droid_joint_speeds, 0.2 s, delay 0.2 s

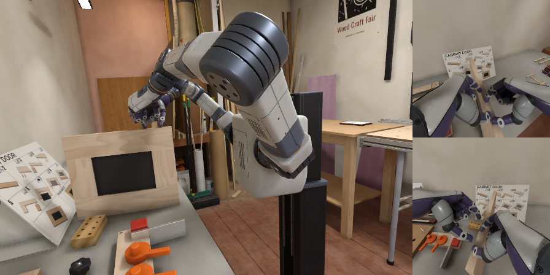R joints 144 48 -104 123 102 -53 95, 432 -35 313, 1 62 -79, 100 -1 1, 23, tips 17 21 124, 16 74 125, 6 44 72, -9 41 63, -22 39 57. L joints 139 38 -98 114 102 -56 97, 450 -13 337, -1 -62 -79, -100 0 1, 33, tips 14 -13 125, 14 -80 126, 6 -43 74, -10 -40 65, -22 -39 59. Torso joints 584. Base. Camera 359 720 386, -15 -97 -18, -98 16 -8

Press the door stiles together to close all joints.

[0.00, 0.02, -0.01, 0.02, -0.01, 0.01, 0.00, 0.74, 0.000, 0.000, 0.000, 0.000, 0.000, 0.000, 0.000, 0.000, 0.000, 0.000, 0.000, 0.000, 0.002, 0.000, 0.007, -0.26, -0.27, -0.12, -0.51, -0.06, 0.17, -0.31, 0.69, 0.005, -0.010, -0.002, 0.005, 0.014, 0.000, 0.000, 0.000, 0.000, 0.000, 0.000, 0.000, 0.000, 0.000, 0.000, 0.005, 0.000, 0.000, 0.00]
